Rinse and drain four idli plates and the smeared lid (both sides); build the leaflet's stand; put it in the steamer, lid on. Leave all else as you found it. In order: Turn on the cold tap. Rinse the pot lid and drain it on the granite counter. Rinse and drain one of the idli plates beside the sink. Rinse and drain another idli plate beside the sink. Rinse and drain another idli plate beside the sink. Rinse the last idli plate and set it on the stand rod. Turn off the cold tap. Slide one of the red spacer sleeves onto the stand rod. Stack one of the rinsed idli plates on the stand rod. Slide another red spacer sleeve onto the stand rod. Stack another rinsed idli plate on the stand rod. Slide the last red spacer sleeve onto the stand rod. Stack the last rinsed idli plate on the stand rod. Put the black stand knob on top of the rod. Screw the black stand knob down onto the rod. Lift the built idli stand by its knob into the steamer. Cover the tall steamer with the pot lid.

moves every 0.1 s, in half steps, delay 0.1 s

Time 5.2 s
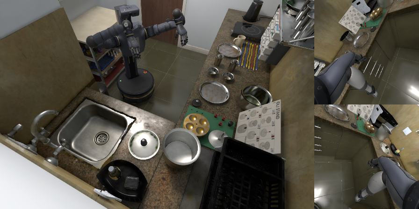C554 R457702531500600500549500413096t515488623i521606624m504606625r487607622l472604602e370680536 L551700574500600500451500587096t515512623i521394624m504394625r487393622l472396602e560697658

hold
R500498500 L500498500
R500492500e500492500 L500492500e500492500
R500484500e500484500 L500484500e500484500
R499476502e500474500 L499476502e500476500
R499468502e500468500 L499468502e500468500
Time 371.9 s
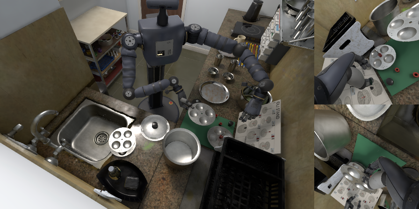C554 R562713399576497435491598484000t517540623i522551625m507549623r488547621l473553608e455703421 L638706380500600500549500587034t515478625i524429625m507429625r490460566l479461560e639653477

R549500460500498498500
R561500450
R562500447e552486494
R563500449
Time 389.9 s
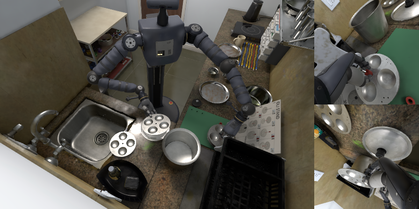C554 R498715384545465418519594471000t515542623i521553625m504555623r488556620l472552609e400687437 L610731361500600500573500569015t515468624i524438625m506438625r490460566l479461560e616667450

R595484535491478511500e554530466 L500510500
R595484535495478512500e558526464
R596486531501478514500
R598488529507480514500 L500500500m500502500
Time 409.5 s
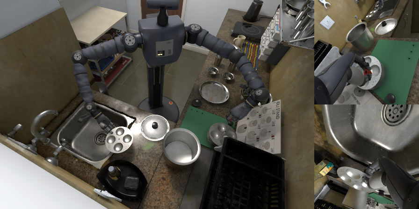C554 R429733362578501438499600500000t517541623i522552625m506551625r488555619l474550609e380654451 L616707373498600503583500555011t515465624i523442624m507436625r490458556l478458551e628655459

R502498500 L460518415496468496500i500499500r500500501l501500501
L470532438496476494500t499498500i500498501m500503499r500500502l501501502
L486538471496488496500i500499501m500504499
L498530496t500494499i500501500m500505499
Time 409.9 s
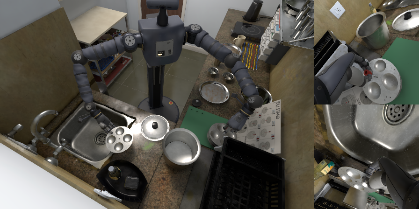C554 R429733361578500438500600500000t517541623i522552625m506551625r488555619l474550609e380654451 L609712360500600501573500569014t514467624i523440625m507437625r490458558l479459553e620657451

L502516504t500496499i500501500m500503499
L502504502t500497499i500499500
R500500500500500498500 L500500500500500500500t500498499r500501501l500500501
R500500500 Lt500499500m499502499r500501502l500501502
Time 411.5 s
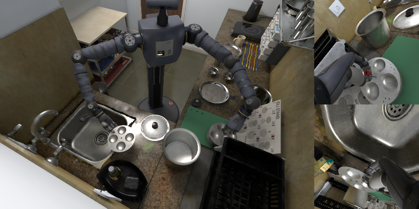C554 R437729363578497438503600500000t517541623i522552625m505551624r488555619l473549608e380653452 L610714361500600500573500569015t515468625i523438625m506437625r490459564l479461558e621658453

R602452523497496488500t503537478m500488494l500501501 L502512506
R600454519497496488500 L500518502
R600456519497496488500 L500524500
R602456519495496490500m497486492l500499500 L500534500
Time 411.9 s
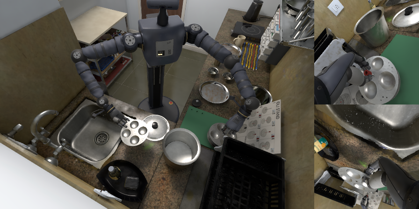C554 R459719368579489440512599498000t517541623i522552625m508551625r488555619l473550609e380654451 L610718361500600500573500569015t515468625i523438625m506437625r490459564l478461558e621660453

R602456521493496490500i497479489 L500540500e492512495
R604456519489496493500 L500538502
R604460519488496497500t504538477m500488494l501499500 L500526502
R604462519486496499500 L500514502
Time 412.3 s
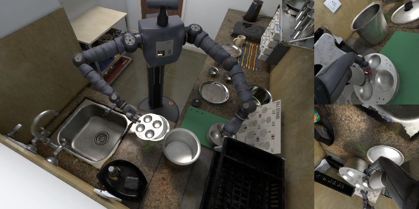C554 R481710372580482443516598492000t516541623i522552625m504551625r488555619l472549609e383658445 L610725362500600500573500569015t515468625i523438625m506437626r490459564l478460558e620663452

R604466521482498503500
R606474525480498507500e542542447
R606480529483500511500e552544440
R607490533487500515500e564546435
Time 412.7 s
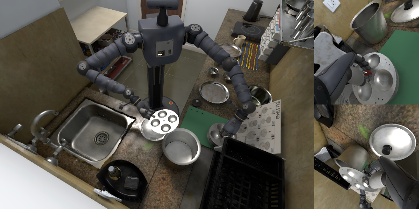C554 R503704377582479447511597480000t516541623i522552625m504551625r488555619l473549609e392666433 L610726362500600500573500569015t515468625i523438625m506437626r490459564l478460558e619663452

R605494535489502515500m501489494l502499499e579544430
R605502539495504514500e591546431
R603508541501506512500
R603514543507506510500
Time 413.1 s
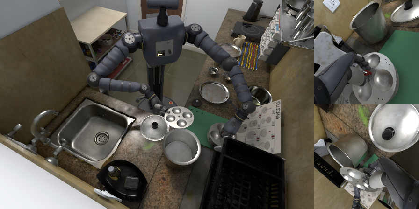C554 R526705385583486446501597476000t516541623i522552625m503551625r488555619l474548608e411676419 L610726362500600500573500569015t515468625i523438625m506437626r490459564l478461558e619663452

R601518543511506509500i497478489m502490495l500501500
R601522545515508509500
R601522545519508507500
R601524543520508505500
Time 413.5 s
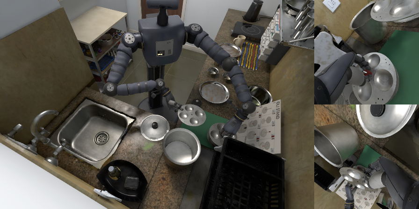C554 R548710394580497440493599486000t516541623i522552625m503551625r488555619l473550608e437685411 L610726362500600500573500569015t515468625i523438625m506437626r490459564l478461558e619663452

R593522539518506505500
R558514528512504503500
R521504511t503537478m502489494
L498498500
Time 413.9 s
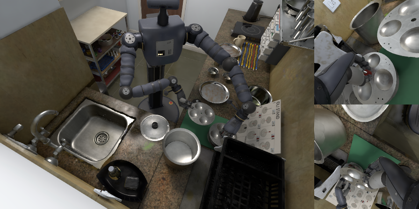C554 R561713400578505438490599495000t516541623i522552625m504551625r488555619l473550608e454688410 L610726362500600500573500569015t515467625i523438625m506436626r490459564l478460558e619663452

hold
Rm499488493
hold
Lm500501500
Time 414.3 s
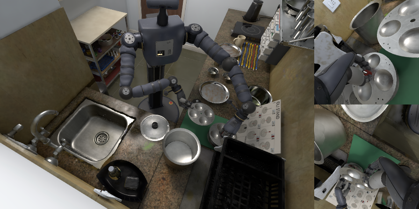C554 R561713400578504438491599495000t516540623i522552625m505551625r488555619l474550608e454688410 L610726362500600500573500569015t515468625i523438625m506437626r490459564l478460558e619663452

Lt500499500m500501500
Lt500502500i500498500m500498500
Lt500503500i500497500m500497500
Lt500505500i500495500m500495500
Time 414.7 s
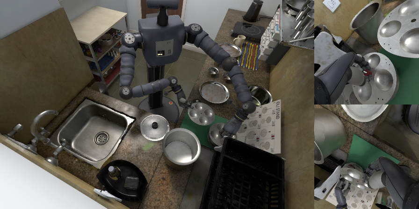C554 R561713400578504438491599495000t516540623i522552625m504551625r488555619l474550608e453688410 L610726361500600500573500569018t515469625i523437625m506435626r490459564l478460558e619663452

Lt500510500i500491500m500492500
Lt500508500i500494501m500495500r500500501l500500501
Li500496500
Lr500501501
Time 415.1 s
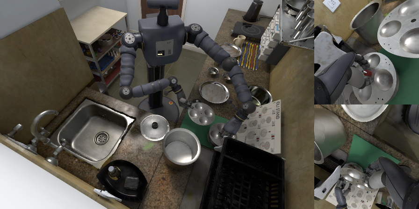C554 R561713400578504438491599495000t516540623i522552625m504551625r488555619l474550608e453688410 L610726362500600500573500569034t514478625i523429626m506428626r490459565l478461559e619663452

Lr500501501
hold
hold
hold
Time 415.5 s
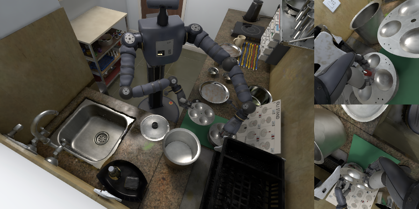C554 R561713400578504438491599495000t516540623i522552625m504551625r488555619l474550608e453688410 L610726362500600500573500569034t514478625i523429625m506428626r490460566l478461559e619663452

hold
L502478502500498500500
L506438506500496500500
Ri497479489m501489494l499499500 L525420518502490500500
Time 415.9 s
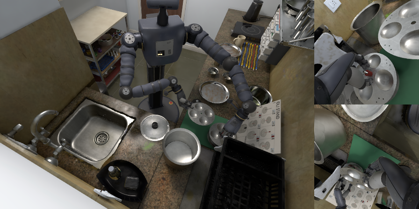C554 R561713399578504438491599495000t516540623i522552625m504551625r488555619l474550608e453688410 L611720362500600500572500570034t514478625i523429625m506428626r490460566l478461559e622661454

L553432536502482502500
L574454551500476502500
Rm499488493l500499500 L582466556500474502500
L584474558500476500500e549478571
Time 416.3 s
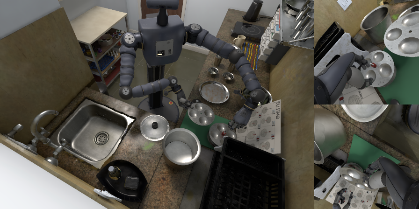C554 R561713400578504438491599495000t516540623i522552625m507551625r488555619l472549609e453688410 L625709371499600501560500580034t514478625i523429625m506428626r490460566l478461559e633655467

Rm498487493l501498499 L582478558500478498500
L563484546500482498500
L530492522
Rm497486492l502499500 L506498504500498500500
